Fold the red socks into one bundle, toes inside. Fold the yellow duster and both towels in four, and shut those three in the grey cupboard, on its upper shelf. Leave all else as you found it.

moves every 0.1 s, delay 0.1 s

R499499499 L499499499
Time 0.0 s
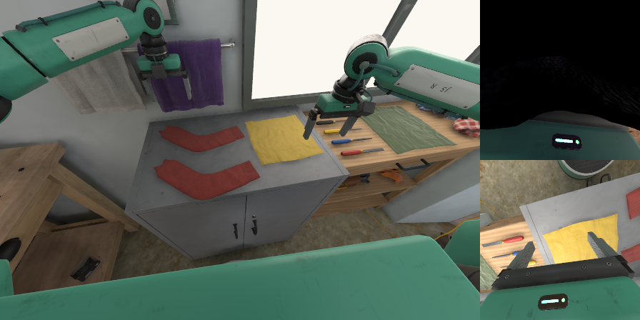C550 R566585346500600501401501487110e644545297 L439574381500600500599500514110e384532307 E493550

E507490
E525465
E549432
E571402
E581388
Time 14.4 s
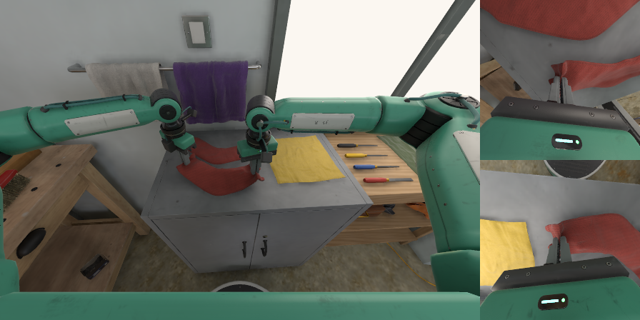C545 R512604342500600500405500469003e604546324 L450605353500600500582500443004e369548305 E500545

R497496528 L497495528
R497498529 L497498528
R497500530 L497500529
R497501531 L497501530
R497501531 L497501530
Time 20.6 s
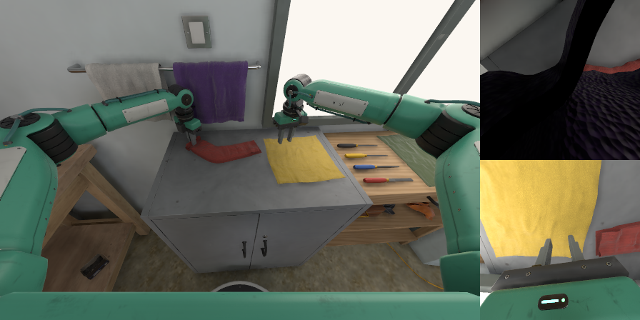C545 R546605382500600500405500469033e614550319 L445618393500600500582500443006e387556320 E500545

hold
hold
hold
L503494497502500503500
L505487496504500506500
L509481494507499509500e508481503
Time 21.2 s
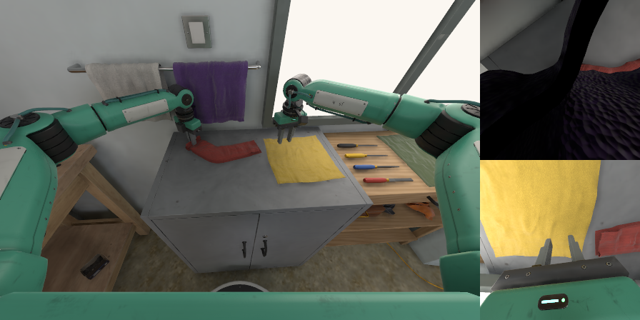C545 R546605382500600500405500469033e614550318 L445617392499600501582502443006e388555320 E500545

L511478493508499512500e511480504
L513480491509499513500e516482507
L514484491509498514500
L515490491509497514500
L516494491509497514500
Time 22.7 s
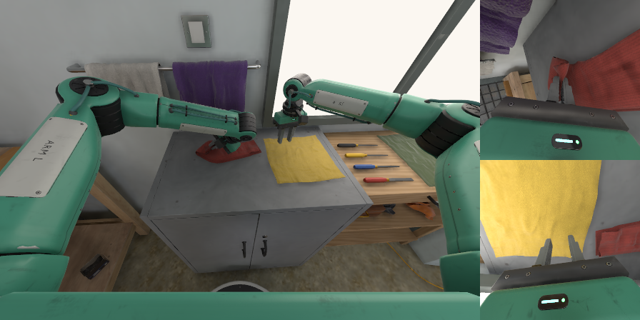C545 R546605382500600500405500469033e614549318 L469612380435567536559574468006e423542331 E500545

L499499499500500500500
hold
L499499499
hold
L498500499
hold
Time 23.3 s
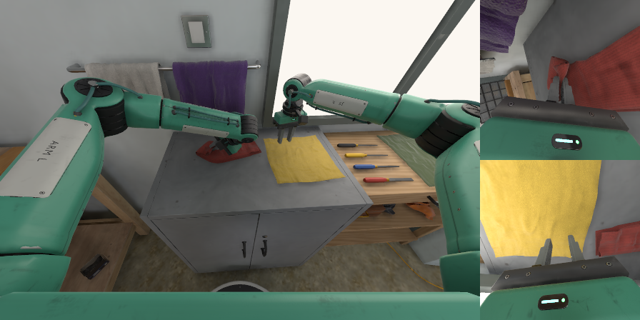C545 R546605382500600500405500469033e614549318 L469612380435567536559574468006e423542331 E500545

L498500499
hold
hold
hold
L497496500500500500517
L495493501500500500535
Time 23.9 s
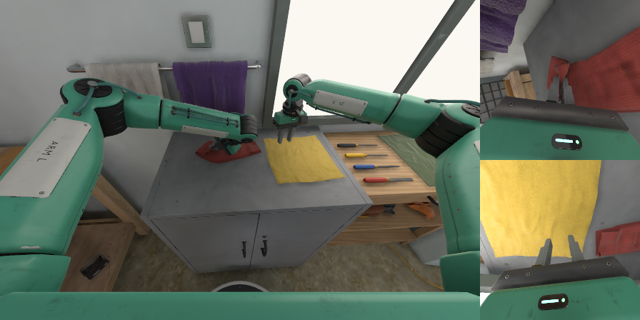C545 R546605382500600500405500469033e614549318 L469612380435567536559574468007e422542331 E500545

L493491502
L495492501
L504494497e508489499
L513495492e518486500
L516492490e517489500
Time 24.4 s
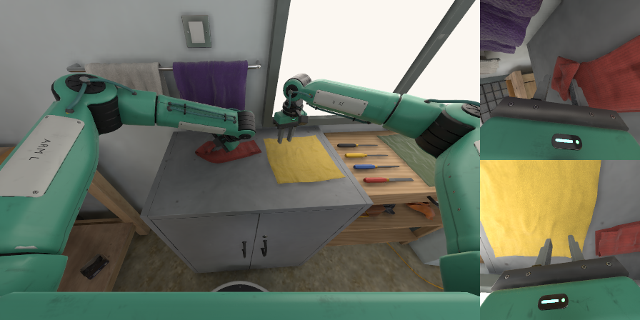C545 R546605382500600500405500469033e614549318 L468609380435567536559574468041e424537330 E500545

L514490490e513493500
L511486492e512487498
R499499499 L508484493e513481496
L505488496e510487497
L502495498
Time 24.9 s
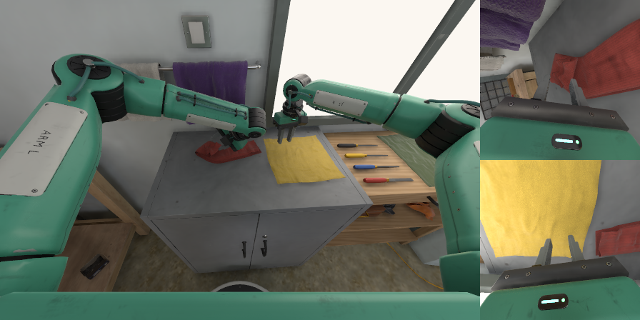C545 R546605382500600500405500469033e614550318 L475603376435567536559574468041e429531329 E500545

L499499499
hold
hold
hold
hold
hold
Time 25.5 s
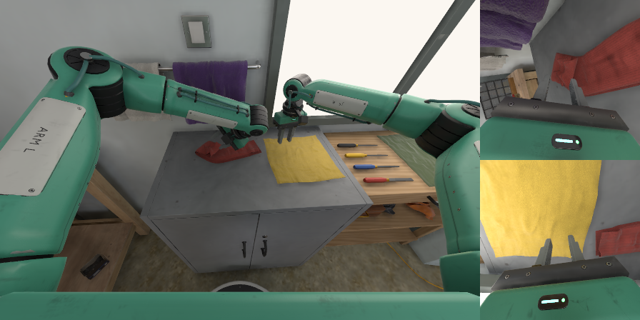C545 R546605382500600500405500469033e614550318 L475602376435567536559574468041e430529328 E500545

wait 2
R500499498
R504498496500501500500 L503498501499497497500
R509498493 L507496502498494494500
R514497489500502500500 L513495504497491491500
R518496486500503500500 L516495505496489489500
R520496485500503500500 L518495505496488488500
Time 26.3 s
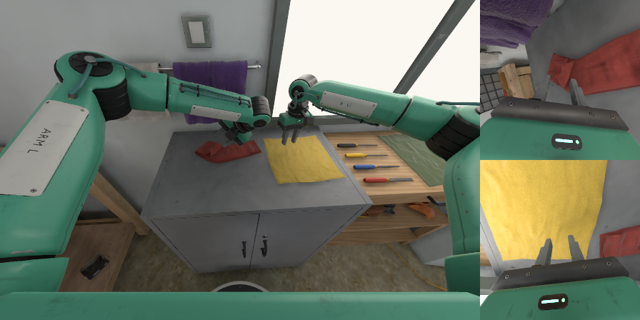C545 R551604379500600500404500471033e618549316 L480601378439575527569567472041e431531329 E500545

R520496485500502500500 L518496505496488487497
R519496485500502500500 L519498505496488487500
R518496485500503500500 L519499505496488488500
R519497485500503500500 L520501504498487488500e512509502
R519497485500503500500 L521501504499487488500
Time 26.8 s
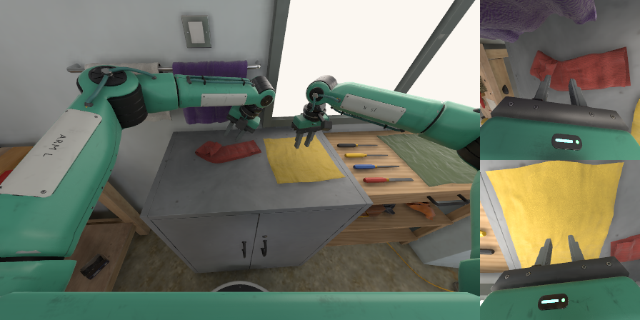C545 R562603371500600500403500476033e628549308 L490600381454588508587547486038e435537331 E500545

R519496485 L523502504500487489500
R519496485500502500500 L523503504501486489500
R519496485499503500500e513497485 L524505505501486489500
R519496485499503499497 L524507504501486489500
R519496486500503499500 L523508503501486489500
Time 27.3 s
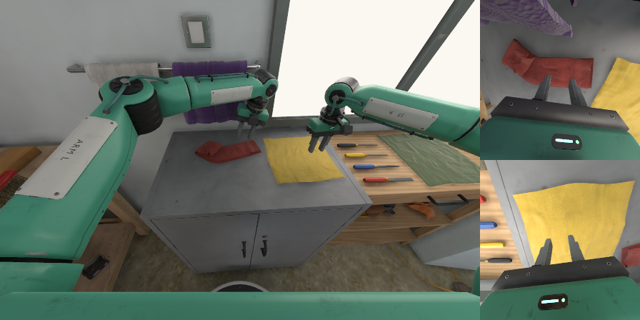C545 R573601363500600500402500481031e638549298 L503602384473596498596527510038e441542332 E500545

R519496485500503500500 L521510503501486489500
R517496486500502500500 L518513503502487489500
R515497488500502500500 L514515502502489491500
R512497491 L509517501502492493500e500510501
R508497493500501500500 L505517500502495495500
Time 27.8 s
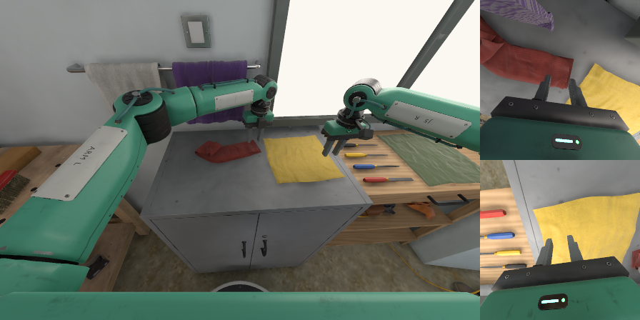C545 R582600357500600500401500485030e645549289 L514609387491600497594509534038e444549332 E500545

R503498496 L502510499501498497500
hold
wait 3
L499498499
hold
hold
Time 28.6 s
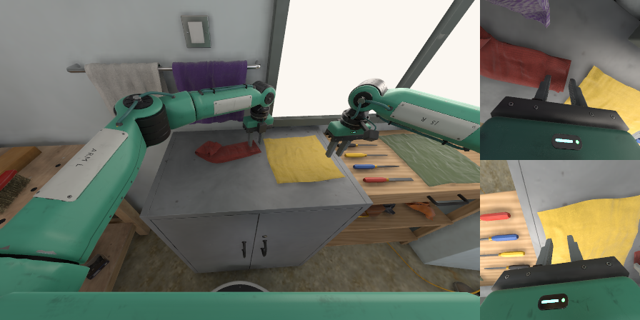C545 R584600356500600500401500486030e646550286 L515613387495600498593506536038e443551333 E500545

hold
L498506498
L497513498
L498512498
L499508498500499500493
L498503498
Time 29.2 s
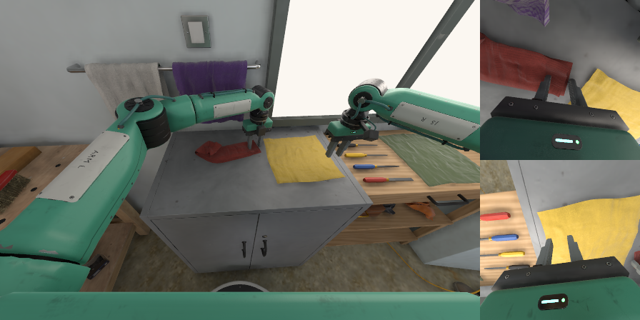C545 R584600356500600500401500486030e646550286 L514617387495600498593506536038e442553333 E500545

L496502498500500500492
R499499499 L496502498500501499494
L496502498500500499492
L496502498
L496502497500500500493
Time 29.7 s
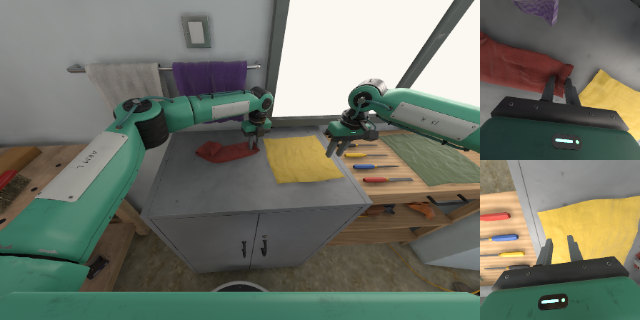C545 R584600356500600500401500486030e646550287 L513618386495600498593505537021e441554333 E500545

L495502497
L495502498500500500495
L495502498
L495503498500500500497
hold
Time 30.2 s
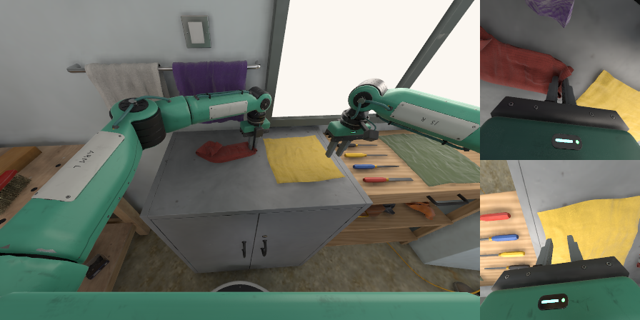C545 R584600356500600500401500486030e646550287 L512618386495600498593505537009e439554333 E500545

L497503498500500500497
hold
hold
hold
L495495498502501498500
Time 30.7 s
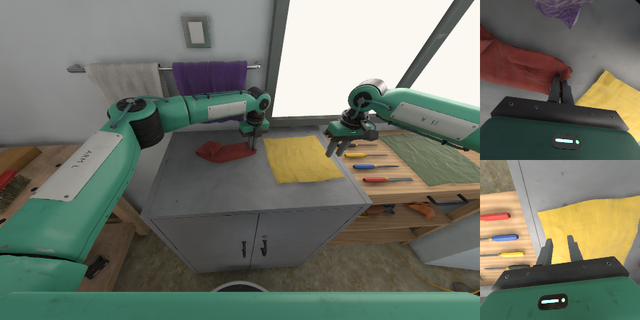C545 R584600356500600500401500486030e646550287 L511618385495600498593505537004e438554333 E500545

L492487496503502496500
L487479494505503494500
L485473492506504493500e466486496
L482470490506506492500e462484494
L480471489506507493500
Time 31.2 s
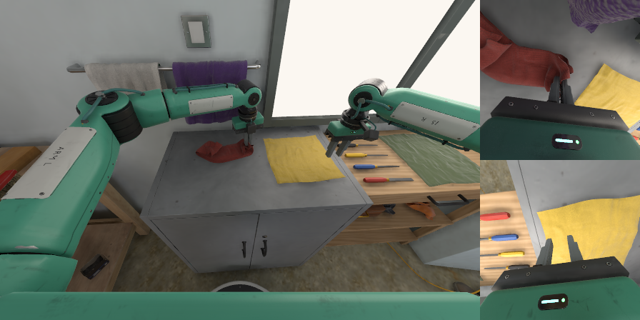C545 R584600356500600500401500486030e646550286 L505607382506600508595492530004e421547331 E500545

L477474489507507494500
L475478490507507494500
L475484493507508493500
L474491496506508492500
L474496498505509491500
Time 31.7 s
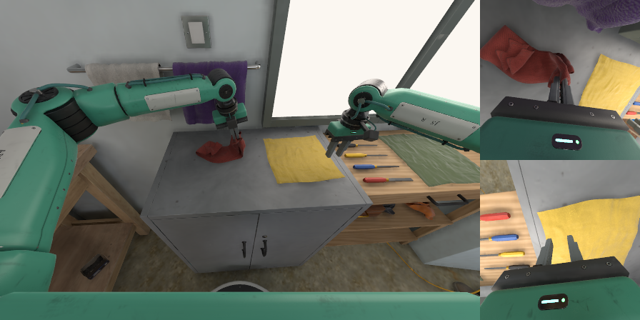C545 R584600356500600500401500486030e647550287 L494597378519597518596478516003e403545326 E500545

L473496500506510490500
L472497500506510490500e462514481
L472498499506509490500e465512480
L473500500505509491500
L473503502503509491500
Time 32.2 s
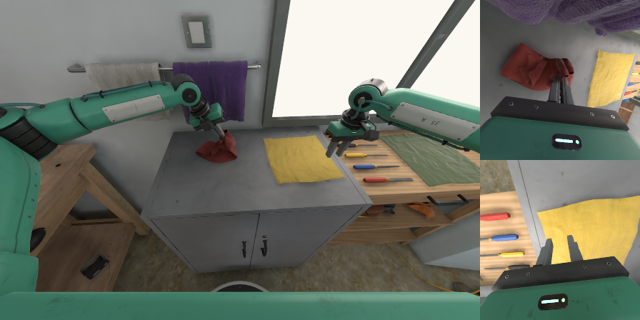C545 R584600356500600500401500486030e647550286 L479596378539589523592461496003e382551316 E500545

L474509506502508490500
L474516509502508490500
L475519510502508490500
L477519510502508490500
L480518508501506491500
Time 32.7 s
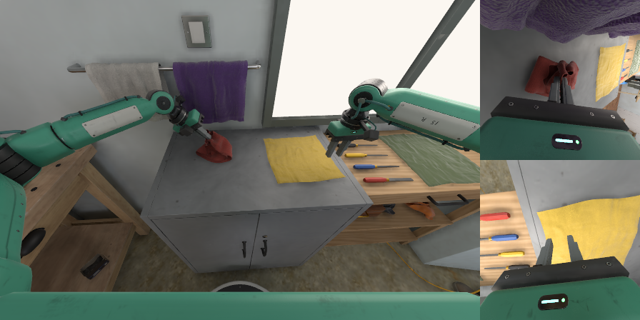C545 R584600356500600500401500486030e647550286 L466603383558580519582445481003e370563307 E500545

L483517507501504491500
L488514505501503493500
L491510503501502495500
L496504501
L499501500
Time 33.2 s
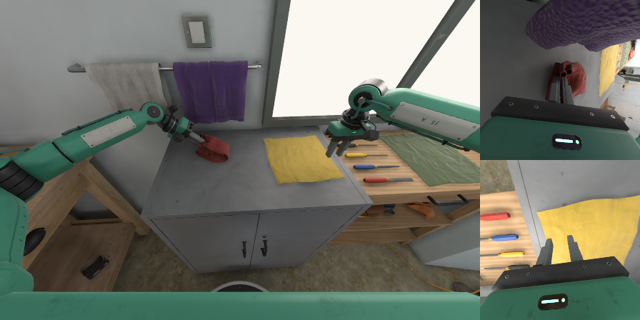C545 R584600356500600500401500486030e647550286 L458611386569571516572436474003e366573302 E500545

L500499499
L500499499500501500500
hold
hold
hold
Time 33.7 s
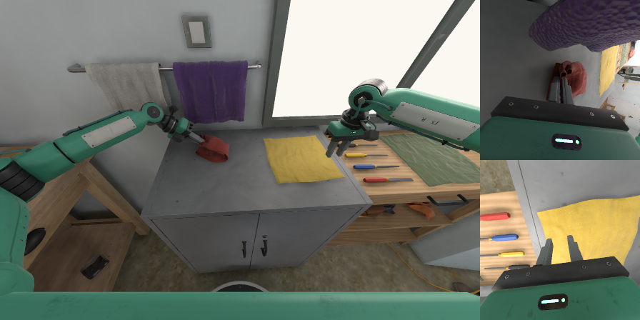C545 R584600356500600500401500486030e647550287 L458611386569571515572436474003e366574302 E500545

hold
Le501498501
L501499499
hold
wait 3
L495500500
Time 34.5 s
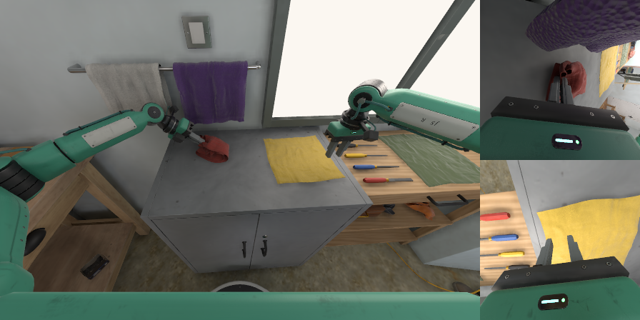C545 R584600356500600500401500486030e647550287 L459612386569571515572436474003e366573302 E500545

L491501502
L490502503
L491502503
L495501501
hold
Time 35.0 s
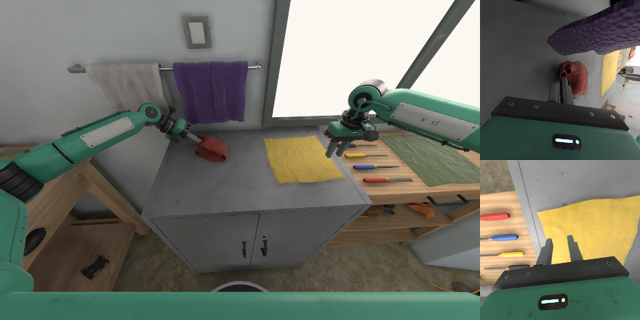C545 R584600356500600500401500486030e647550287 L455613388569571515572436474003e366574301 E500545

hold
hold
L502497498500500500512
L504495498500500500523
L504495498
L503495498
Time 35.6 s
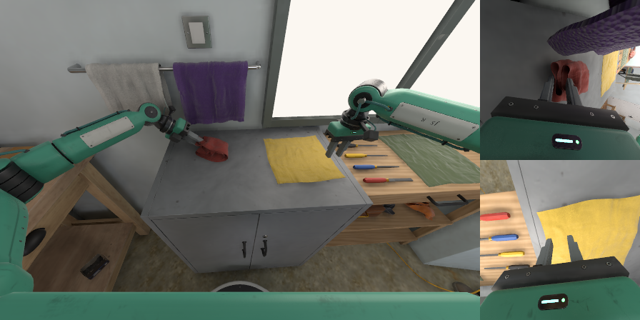C545 R584600356500600500401500486030e647550287 L456612387569571515572436474026e366574302 E500545

L494496501
L485496504
L483494503
L486491499500500500504
L490484494e495490497
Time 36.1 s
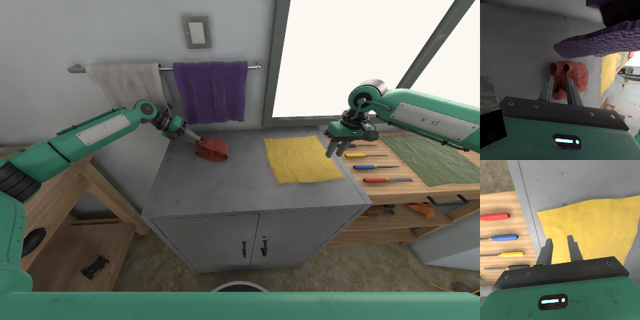C545 R584600356500600500401500486030e647550286 L451610389569571515572436474026e365573301 E500545

L494480491
L497486493
L499495497
hold
L500499500
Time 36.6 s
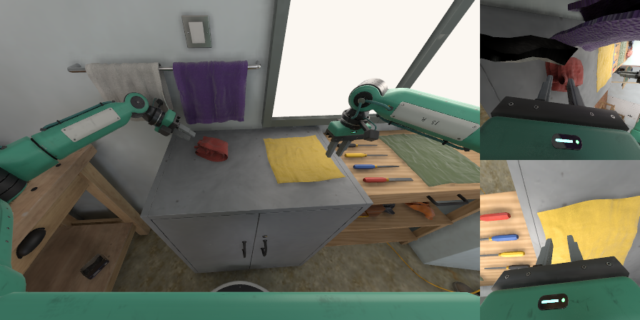C545 R584600356500600500401500486030e647550287 L448603386569571515572436474030e362569299 E500545

hold
hold
hold
R497499498500497500500 L502497497501503503500
R494498497500493500500 L505495496501507506500
R492498496500490500500 L509492495501511508500
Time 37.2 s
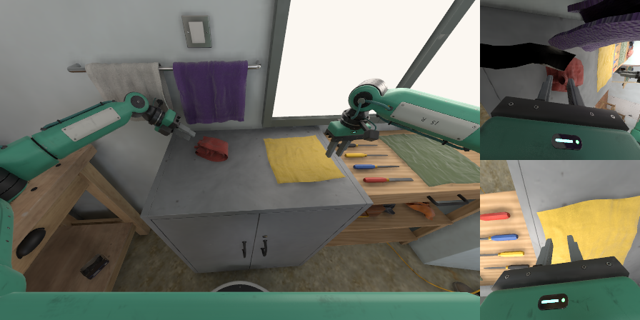C545 R584600356500600500401500484030e647550287 L449603386568572514573437473030e363569299 E500545

R491498496500488500500 L512491493501513510500
R490498495500487500500 L514491493502514512500
R489498495500486500500 L514492493502514512500
R489498495500486500500 L515493492502514511500
R489498495500486500500 L516494492502514512500
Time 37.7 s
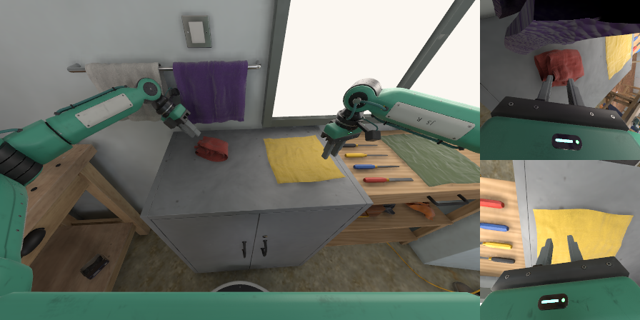C545 R579599354500600500407500462030e645550289 L455599383555584501574452454030e370563307 E500545

R489497495500487500500 L516495492502514512500
R489497495500487500500e497497505 L517495493502514512500
R489498495500486500500e497497505 L518497493503513511500
R489498495500486500500e497499505 L520497492504513511500
R489498494500487500500e497501505 L520498492505513511500
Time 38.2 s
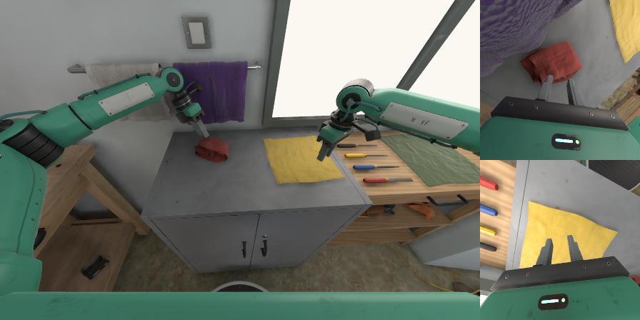C545 R572599351500600500422500437030e643549292 L465598379532594493567472431030e384556318 E500545

R489497495500487500500e496502506 L521497493505513511500
R491498496500490500500e496521508 L522498492505513511500
R496499498500495500500e497527507 L522498492505513510500e526488512
Re499515503 L515498495503508507500e520490509
L506498497501503503500e508495503
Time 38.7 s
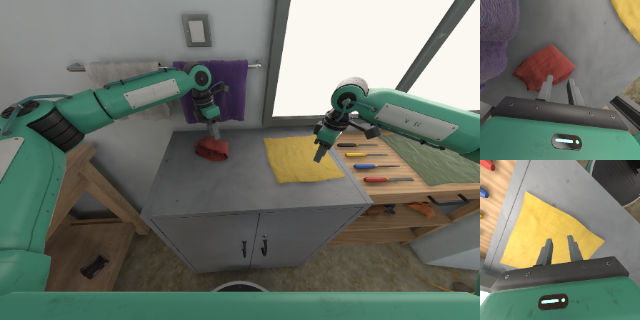C545 R569597350500600500434500425030e642555294 L476596376513599496553489416030e394550323 E500545

hold
hold
hold
hold
hold
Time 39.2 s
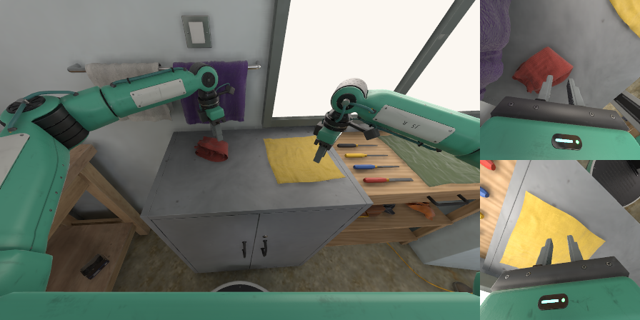C545 R569598350500600500434500425030e642556294 L477596376510599496551491415030e396549324 E500545

R500499498e500508501
hold
hold
hold
L499499499
B500494500
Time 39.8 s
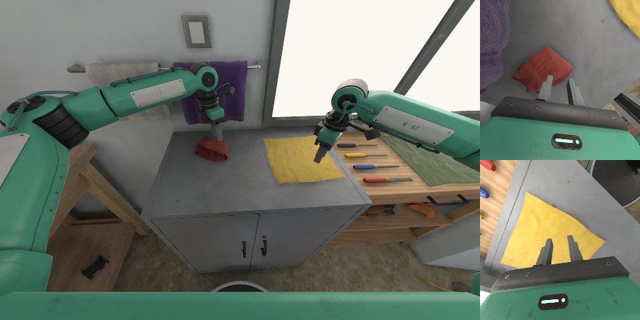C545 R569598350500600500434500425030e642558294 L477596376510599496551491415030e396549324 E500545

B500482500
B500468499
B500456499
B500447498
B500442498
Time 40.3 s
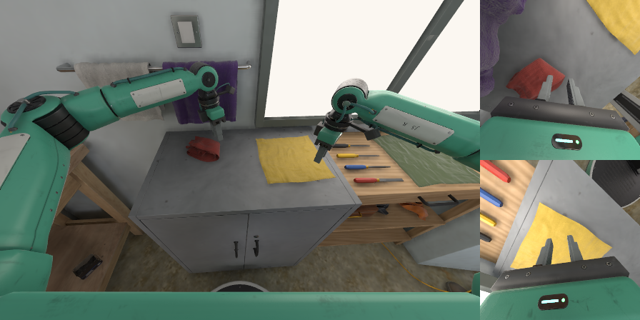C545 R570598350501600500434500425030e643558294 L478596376511599496551491415030e398549324 E500545

B500441498
B500443499
B500450499
B500460499
B500472499
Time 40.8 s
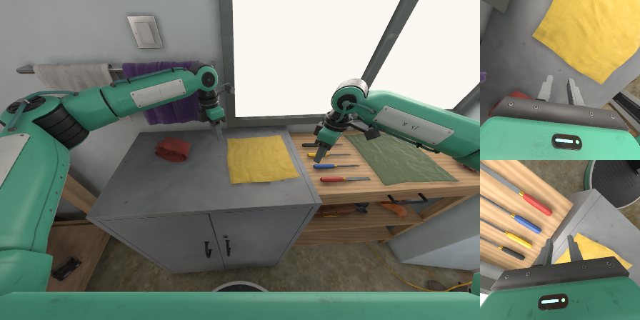C545 R569598350500600500434500425030e641558294 L477596376510599496551492415030e395549324 E500545

B500486499
hold
hold
hold
hold
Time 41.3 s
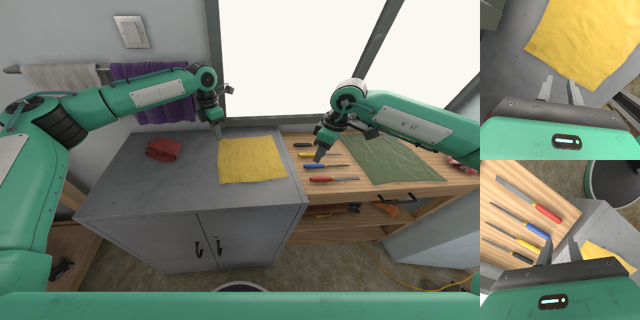C545 R568598350500600500434500425030e642558295 L477596376510599496551491415030e396549324 E500545

hold
hold
hold
R497499499500504500500 L499499495500501500503
R496499499500509500503 L500499491501502500500
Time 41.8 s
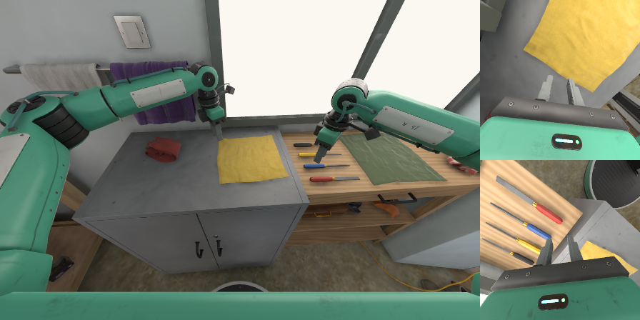C545 R569598350500600500433500426030e642558294 L477596376510599496551491415031e396549324 E500545

R494499499500514500500 L501500487501503501500
R493499498500518500500 L501500484501503501500
R492499498500519500500 L501500483501504501500
R492500499500519500500 L501500484501504501500
R491500499500519500500 L502501484501504501500
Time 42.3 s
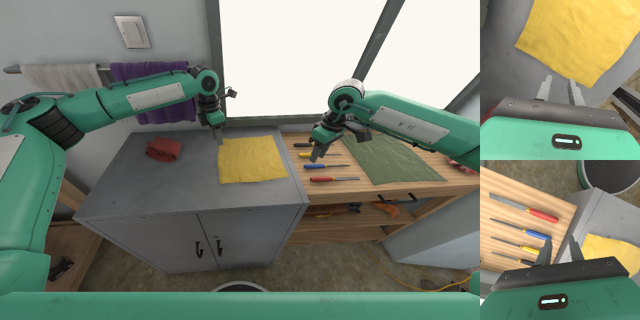C545 R566598350500600500416500446033e641558296 L478597369508600497547494412033e394549323 E500545

R491500498500519500500 L502501484501504501500
R491500498500519500500 L502501485501504501500
R492501498500519500500 L502502486501504501500
R492501498500519500500 L502502486501504501500
R491501499500519500500e495497506 L502503486501503502500e501497500
